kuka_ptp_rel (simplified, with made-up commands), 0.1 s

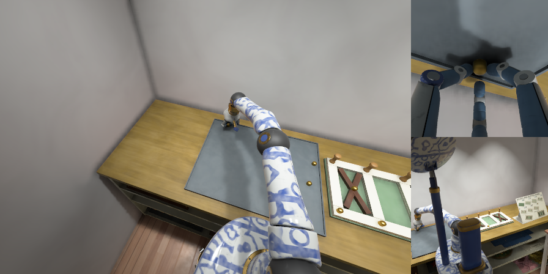R joints -10 81 41 37 -45 51 -55, 736 283 28, 30 17 -94, -3 99 17, 24, tips 0 -20 147, 17 10 147, -17 10 147. Torso joints 577. Base. Camera 12 176 776, 60 21 -78, 33 -94 0

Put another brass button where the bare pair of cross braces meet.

PTP_REL {A1 -0.02, A2 0.12, A3 0.01, A4 -0.18, A5 0.02, A6 0.02, A7 -0.11}
GRIP(14.3)
SET_thumb({thumb_x 0.0, thumb_y 5.9, thumb_z -1.8})
SET_index({index_x -6.4, index_y -4.6, index_z -1.8})
SET_middle({middle_x 6.5, middle_y -3.0, middle_z -1.8})
